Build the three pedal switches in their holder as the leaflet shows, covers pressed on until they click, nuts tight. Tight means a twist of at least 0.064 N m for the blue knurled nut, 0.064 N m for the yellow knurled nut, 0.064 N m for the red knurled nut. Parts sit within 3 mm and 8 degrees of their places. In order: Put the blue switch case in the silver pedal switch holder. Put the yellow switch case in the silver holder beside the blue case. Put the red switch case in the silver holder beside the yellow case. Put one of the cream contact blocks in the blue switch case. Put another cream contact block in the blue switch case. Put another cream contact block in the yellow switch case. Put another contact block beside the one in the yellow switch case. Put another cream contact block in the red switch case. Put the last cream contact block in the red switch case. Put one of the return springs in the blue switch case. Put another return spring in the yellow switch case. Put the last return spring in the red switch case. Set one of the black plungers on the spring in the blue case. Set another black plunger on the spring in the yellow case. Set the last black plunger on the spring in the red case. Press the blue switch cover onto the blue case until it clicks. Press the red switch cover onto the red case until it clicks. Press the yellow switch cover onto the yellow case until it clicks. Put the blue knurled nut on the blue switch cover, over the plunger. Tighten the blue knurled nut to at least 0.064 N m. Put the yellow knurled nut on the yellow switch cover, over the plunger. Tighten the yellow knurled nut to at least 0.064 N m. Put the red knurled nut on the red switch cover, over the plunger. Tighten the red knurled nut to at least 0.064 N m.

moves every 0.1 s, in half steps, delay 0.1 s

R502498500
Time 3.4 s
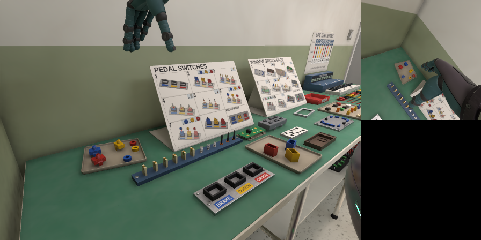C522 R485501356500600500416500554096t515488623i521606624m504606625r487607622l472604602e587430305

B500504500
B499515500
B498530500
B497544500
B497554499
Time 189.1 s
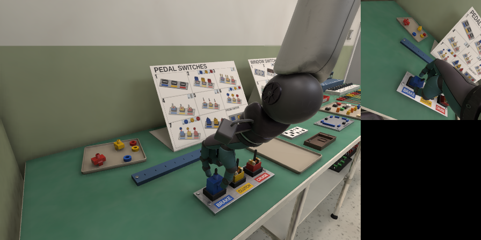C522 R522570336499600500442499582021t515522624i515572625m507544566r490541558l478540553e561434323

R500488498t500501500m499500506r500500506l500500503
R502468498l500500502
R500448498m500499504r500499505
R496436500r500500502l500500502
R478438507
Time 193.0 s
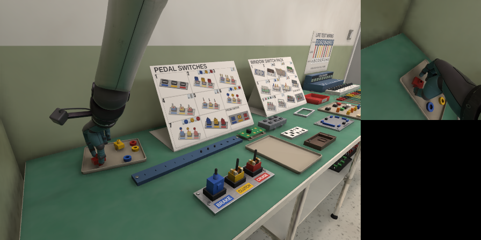C522 R441577368499600501430499571020t515522624i515572625m506543574r490540566l478539560e504460305

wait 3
Rt500505500i500496500
hold
Ri500496500
Rt500504500i500496500
Rt500504500i500496500
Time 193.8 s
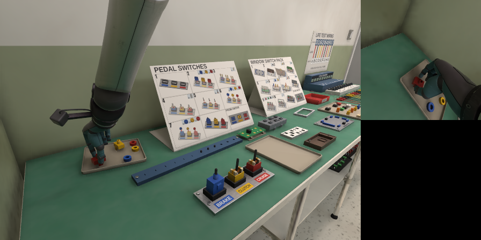C522 R442577368499600501430499571014t515527624i515568625m506543574r490540566l478539560e504461305

Rt500504500i500496500
Rt500504500i500496500
Rt500501500i500495500
Rt501506498i501493498l501500499
Rt502520493i503480493m500500497r500500498l501501498
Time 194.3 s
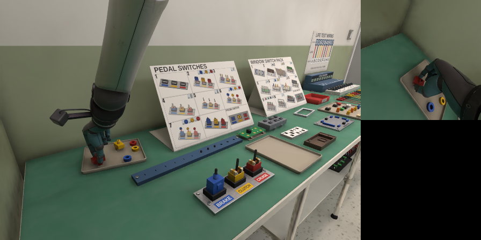C522 R441577368499600501430499571009t515530625i515564626m506543574r490540566l478539560e504461305

Rt504533486i506470486r500500497l501500497
Rt504535484i506468484m500500497l501500497
R502494500t504535484i507467484m500500497r500500497l501500497
R502478500m500500497r500500497
R504454500m500500497l500500498
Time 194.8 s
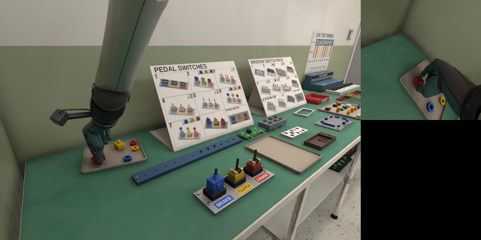C522 R442577368499600501430499571006t515532624i515563625m506544570r490540562l479539556e504461305

R510426498m500500497r500500497l500500498
R520406497500502500500e515438463
R544410494m500500497r500501497l500501498e529428471
R568426493500504500500
R598452490m500500497l500501498
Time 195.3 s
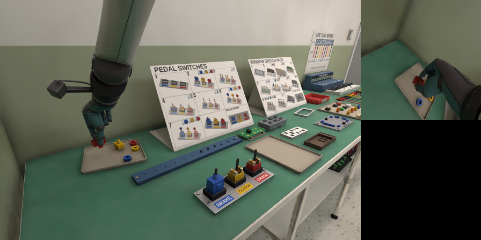C522 R446561368499600501431499572006t515532624i515563625m506544566r490540558l479540553e507450300

R618474489498504500500m500501498r499501499
R632488489498504500500
R634496487498506500500
R634498485500506500500m500501499r500501499l500501499
R634498485500506500500
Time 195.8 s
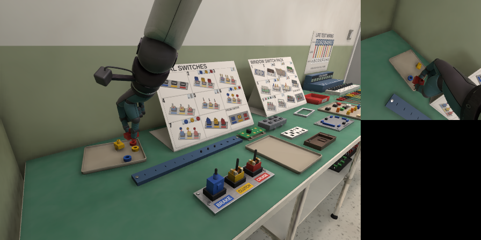C522 R471556366499600501434499575006t515532624i515563625m507545563r490541557l478541551e527435308

R634498485
R634498487500504500500
R632500485498504500500
R632500487498506500500
R634500485498506500500
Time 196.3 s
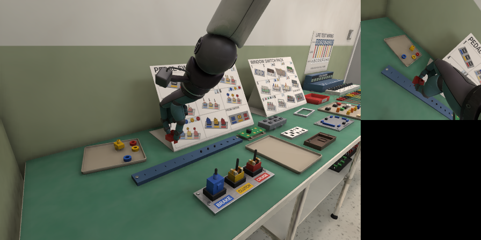C522 R500556363499600501436499577007t515532624i515563625m507545563r490542556l478542551e554429316

R634498485500506500500
R634498485500506500500
R632500485
R632500487500506500500
R630500485
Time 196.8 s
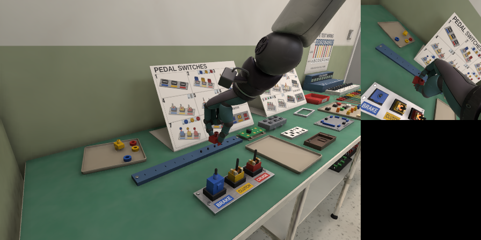C522 R528556360499600501440499580007t515532624i515563625m507545563r490542556l478542551e580427316

R618502485500504500500
R600506488500504498500
R568516491
R538524495
R516520497
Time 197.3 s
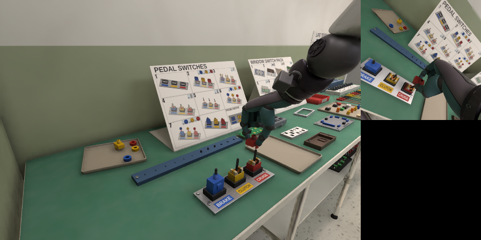C522 R550558357500600501442499581007t515532624i515563625m507545563r490542556l478542551e601429310

hold
hold
R500500498
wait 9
Re510504500
R502500496500502500500
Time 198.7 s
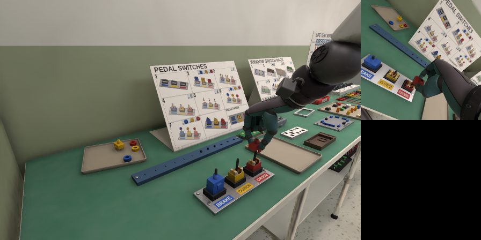C522 R551560357500600501442499582007t515532624i515563625m507545563r490542556l478542551e603431311

R502504494
R502508494
R500512496
R500512498
R500512500
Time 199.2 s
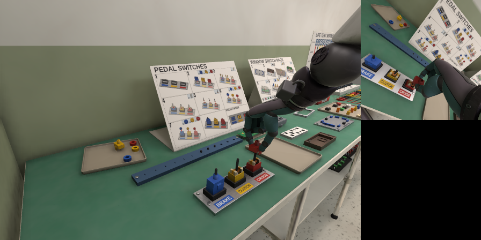C522 R551561357500600501443499582007t515532624i515563625m507545563r490542556l478542551e605432312

R500512498
R500514498
R500514498
R500514500
R500514498
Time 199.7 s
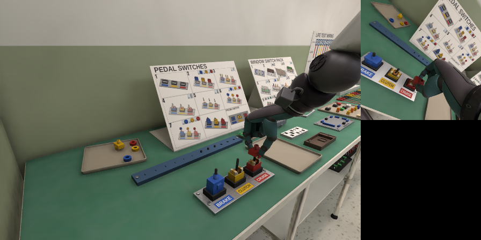C522 R551564357500600501443499582007t515532624i515563625m507545563r490542556l478542551e605435315

R500514498
R500512498
R500512500
R500512500
R500514500
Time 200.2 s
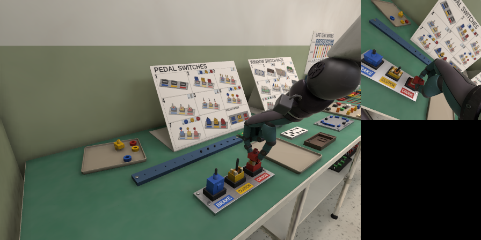C522 R551567357500600501443499582007t515532624i515563625m507545563r490542556l478542551e606437317

R500514498
R500512498
R500508498
hold
hold
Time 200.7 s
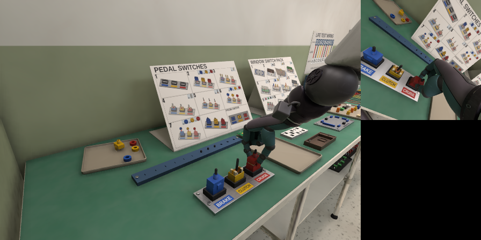C522 R551570357500600501443499582007t515532624i515563625m507545563r490542556l478542551e606440319

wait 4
R498498498
hold
hold
hold
R500506498
R500512498
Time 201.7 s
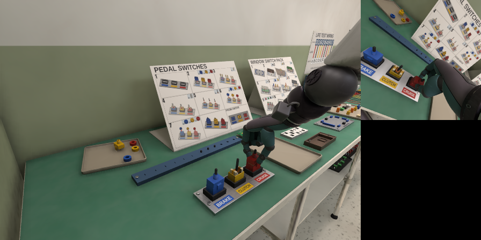C522 R551570357500600501443499582007t515532624i515563625m507545563r490542556l478542551e606440319

R500516498
R500518498
R500518498
R500518498
hold
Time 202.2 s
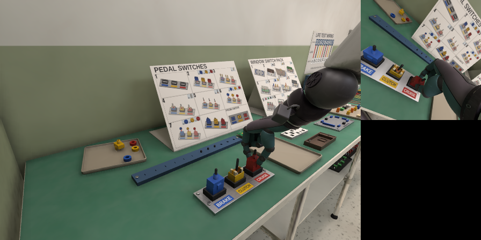C522 R551571357500600502443498582006t515532624i515562625m507545563r490542556l478542551e606441320

R500516498
R500510498
R500504498
R500500498
R500496498
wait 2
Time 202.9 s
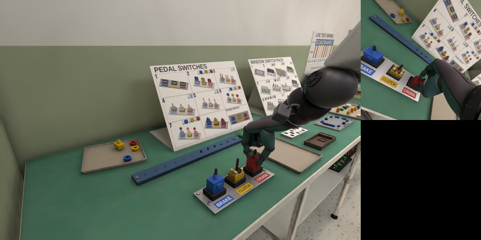C522 R551571357500600501443499582007t515532624i515563625m507545563r490542556l478542551e606441320

hold
Rt502518494i503482494
Rt499500500i500499500
Rt500498500i500502500
Rt500496500i500504500
Rt500491500i500508500m500500502r500499502l500499501
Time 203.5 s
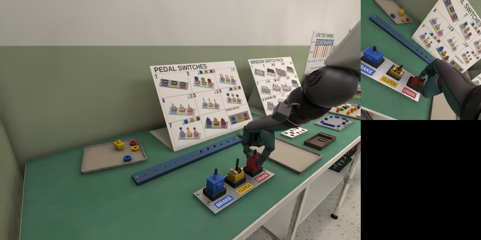C522 R551570357500600501443499582010t514530624i515564626m507545563r490542556l478542551e606440320

Rt501491500i500509500m500498506r500497503l501498505
Rt501494500i500504500m500498507r500499506l500499504
Rm500498508r500499504l501498504
R500488498t500501500m500500506r500500503l500499504
R500468498r500500502l501499504
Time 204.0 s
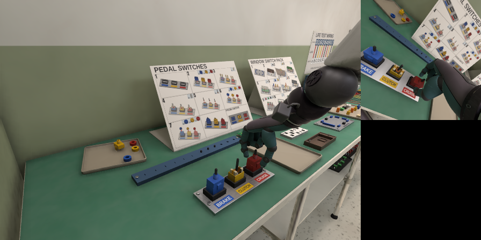C522 R551570357500600501443499582021t515522624i515572625m507543570r490540561l478540555e606440320

R498448500500502500500r500500502l500501503
R496436500r500500502l501500502
R480440505498508502500r500500502l500500501
R456450512498518504500m500500501r500500502
R429466523498528504500
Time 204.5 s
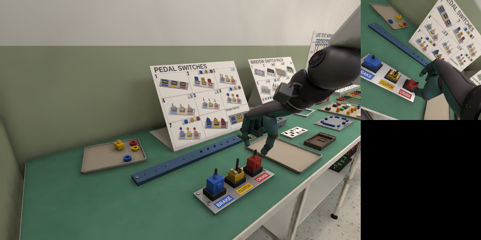C522 R550561357500600501444499583020t515523624i515572625m507543573r490540564l479539559e603431312

R407480532498538504500
R393490534498542506500
R387494536498546506500e344492512
R387496534498546506500
R389498534498546506500
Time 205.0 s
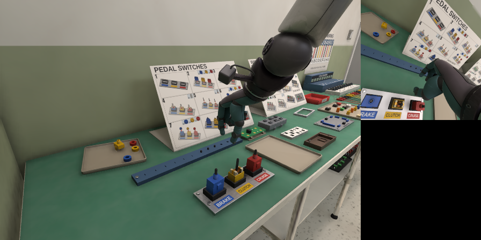C522 R531556364495600499468499595020t515523624i515572625m507543574r490540566l478539559e575426315

R389498534500546506500
R389498534500546506500e371520485
R387496534500546506500e392528492
R389498532500546506500e416538505
R389498532500546506500
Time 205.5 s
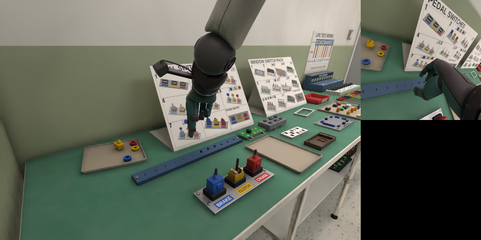C522 R507556372491600501502499600020t515523624i515572625m507543574r490540566l478539559e546429313

R389500532500546508500
R389500532502546508500
R389500532502546506500
R389500532502546506500
R389500532502546506500
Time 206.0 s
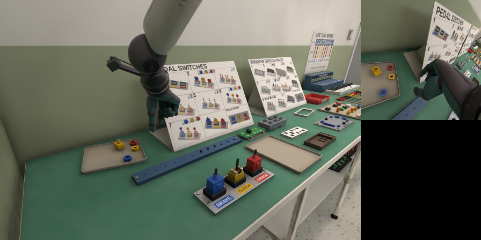C522 R482556380487599506535499594020t515523624i515572625m507543574r490540566l478539559e532440317

R391502532504546506500
R391508532504544506500
R401522530504540506500
R419540525504534506500
R445552518504524504500
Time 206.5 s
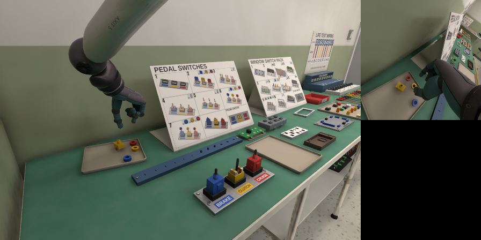C522 R458557387486598512564499577020t515523624i515572625m507543574r490540566l478539559e516462320

R468554509
R488542504502506502500
R498524500
hold
hold
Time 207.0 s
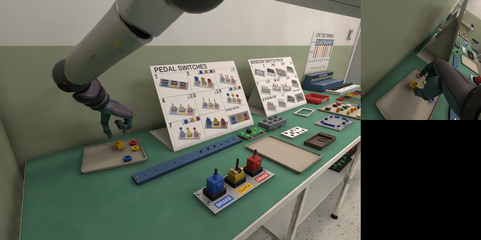C522 R451567390486598515573499569020t515523624i515572625m507543574r490540566l478539559e508479319

hold
R502498500
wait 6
R504498500
hold
hold
hold
R504518502
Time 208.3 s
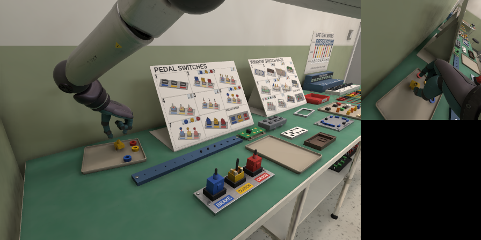C522 R451568390486598515573499569020t515523624i515572625m507543574r490540566l478539559e508479319

R504538504
R506550504
R504544502
R504530500
R502514498
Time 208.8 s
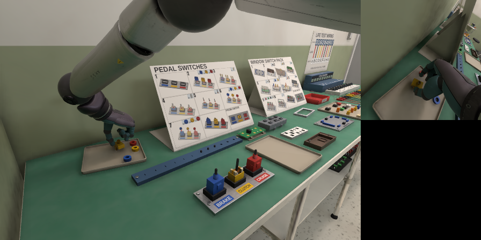C522 R451576391486598515573499569020t515523624i515572625m507543574r490540566l478539559e507484320

hold
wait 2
Rt500504500i500495500
hold
Rt500504500i500495500
Rt500504500i500495500
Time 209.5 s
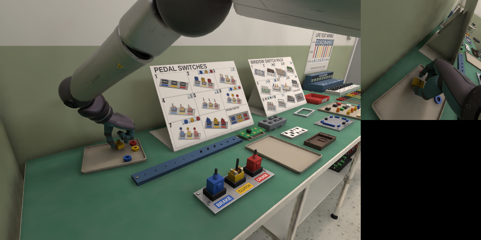C522 R451577391486598515573499569016t515525624i515568626m507543574r490540566l478539559e507486320

Ri500495500
Rt500503500i500495500
Rt500504500i501494500
Rt500506499i501493498
Rt501519494i503480493m500500497r500501498l501501498
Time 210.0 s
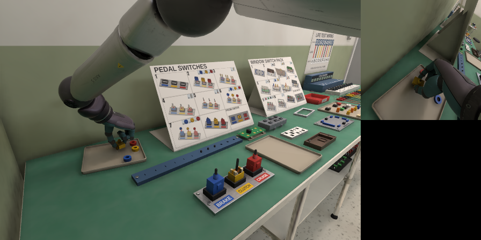C522 R451577391486598515573499569010t515529624i515563626m507543574r490540566l478539559e507486320

Rt503532487i505470485r500500497
R502494500t504535484i506467483m500500497l501501497
R502476500t505535484i507466482m500500497r500500497
R504452498m500500497r500500497l500500498
R512422496500496500500m500500497l500500498e512428498
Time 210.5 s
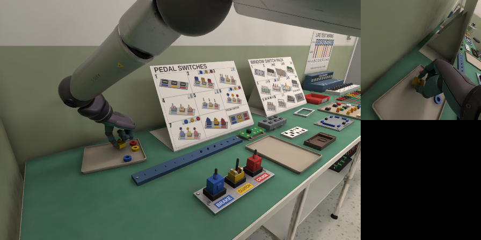C522 R451576391486598515573499569006t514531624i517561625m507544571r490540563l479540557e507485320

R522404489500490500500m500500497r500500497l500500498
R543408480500480500500
R565426467500470500500t505535484m500500497r500501497l500501498
R586454459500460500500
R596476452500456500500m500500497l500501498
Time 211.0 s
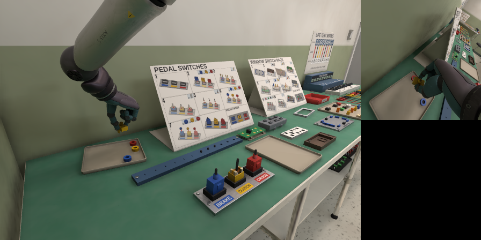C522 R457559388484598514565499576007t515531624i515561625m507544567r490540559l479540554e514463319

R602492450500454500500r500501498l500501498
R604498448500452498500
R604500448500452498500m500501498r499501499
R602500448498452498500
R602500448498452500500
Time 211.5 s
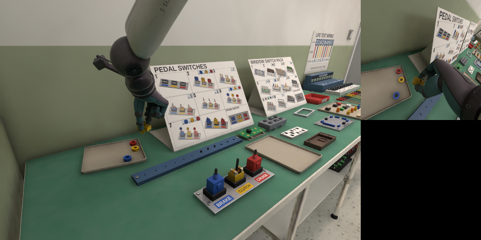C522 R478556378481598509536498593007t515531624i515561625m507544564r490542556l478542551e529440315

R604500448498454500500
R604500446498452500500
R604502448498452500500
R602502448498452500500
R600500448498452500500
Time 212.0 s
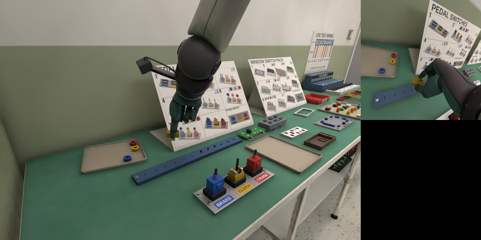C522 R499556366479598501501499600007t515531624i515561625m507545562r490542556l478542551e544428312

R598498448500452500500e657494526
R598498450500450500500
R598498450500450502500
R596498452500452502500
R590500454500456502500
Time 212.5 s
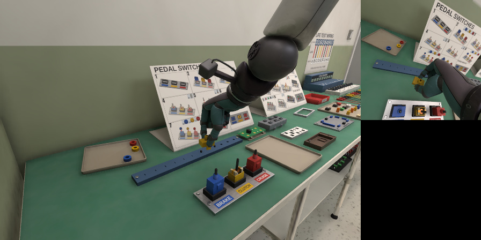C522 R521556355481598493466500594007t515531624i515561625m507545562r490542556l478542551e577427316

R579504461502462500500
R555514474502472500500
R531522483500482500500
R514520493
hold
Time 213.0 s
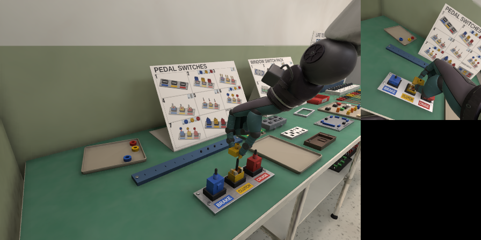C522 R536558347483598489443499582007t515531624i515561625m507545562r490542556l478542551e604433313

hold
hold
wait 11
R498500498
hold
hold
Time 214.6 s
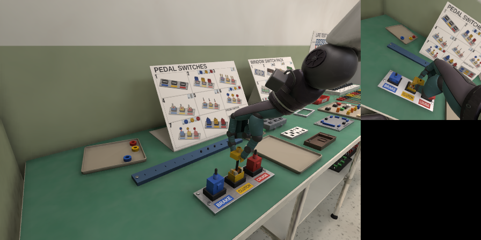C522 R537560347483598488442499582007t515531624i515561625m507545562r490542556l478542551e605434314

hold
R500500498
R500500498502502502500
R502502496504504504500
R502506496
R502510498
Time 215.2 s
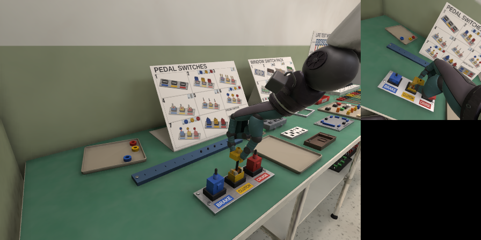C522 R536560347481598490443498582007t515531624i515561625m507545562r490542556l478542551e606435315

R500514498
R500514500
R500514498
R500514498
R500512498
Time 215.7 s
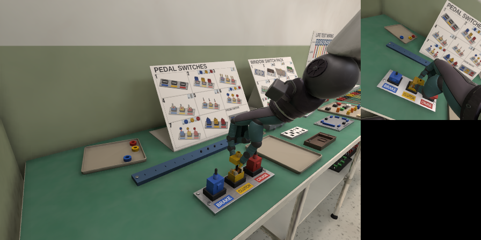C522 R537563347481598490444497583007t515531624i515561625m507545562r490542556l478542551e606438317

R500512500
R500512500
R500514498
R500514498
R500514498
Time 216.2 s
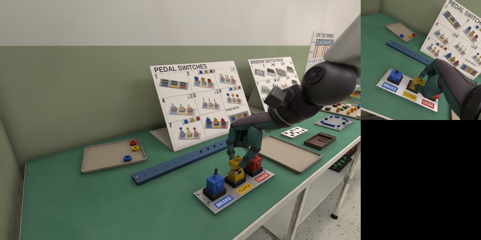C522 R537566347481598490444497583007t515531624i515561625m507545562r490542556l478542551e606440319

R500512498
R500512498
R500514498t506535483i507467483r500501500
R500514500
R500510500
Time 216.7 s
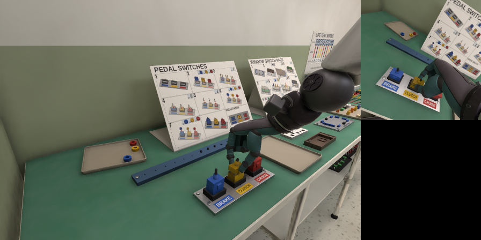C522 R536569347481598490444497583007t516531624i515561625m507545562r490542556l478542551e606443322

hold
hold
R500500498
hold
hold
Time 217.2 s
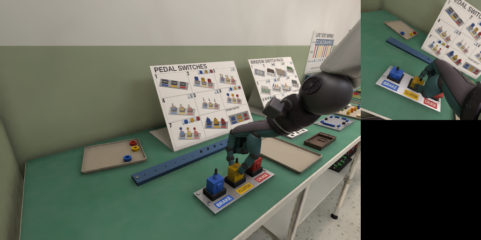C522 R537570347481598490444497583007t517531624i515561625m507545562r490543556l478542551e606444323

hold
R500506498
R500512498t503535484i507466483
R500516500
R498518500
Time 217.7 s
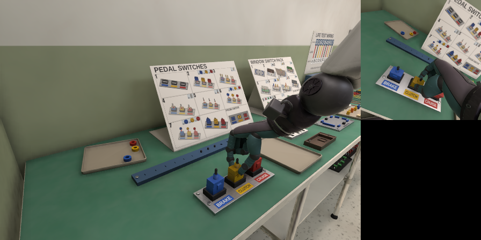C522 R537570347481598491444497583007t517531624i515561625m507545562r490543556l478542551e606444323

R498520500
hold
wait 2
R498512498
R498504498
R498500498
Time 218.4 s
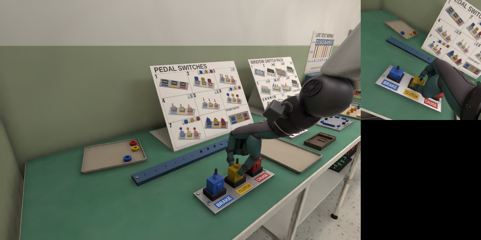C522 R537571347481598491444497583007t517531624i515561625m507545562r490543556l478542551e606445324

R498498500
hold
hold
hold
R500500498t501518494i503481493
